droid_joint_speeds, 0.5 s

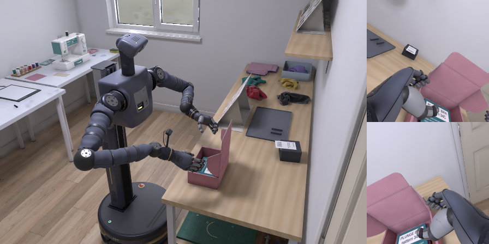R joints 50 69 -72 126 11 -32 138, 524 -158 184, 32 81 -49, 92 -38 -3, 60, tips 15 9 125, 21 84 126, 4 84 125, -12 84 122, -28 86 109. L joints 26 57 -58 138 -14 -55 149, 477 110 186, 51 -78 -36, -83 -55 3, 58, tips 15 -10 124, 21 -83 125, 4 -84 125, -12 -84 121, -27 -86 109. Torso joints 661. Base. Camera 995 -1277 1085, -38 78 -50, 90 43 -1

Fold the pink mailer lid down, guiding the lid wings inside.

[0.76, 0.04, -0.58, -0.31, 1.34, 0.33, -1.09, 0.48, 0.000, 0.009, -0.001, 0.000, -0.004, -0.001, 0.000, -0.004, -0.001, 0.000, 0.000, 0.000, 0.000, 0.000, 0.000, 0.13, 0.37, 0.03, -0.27, 0.25, 0.86, -0.03, 0.40, 0.000, 0.000, 0.000, 0.000, -0.003, 0.000, 0.000, 0.000, 0.000, 0.000, 0.000, 0.000, 0.000, 0.000, 0.000, 0.002, 0.000, 0.000, 0.000]
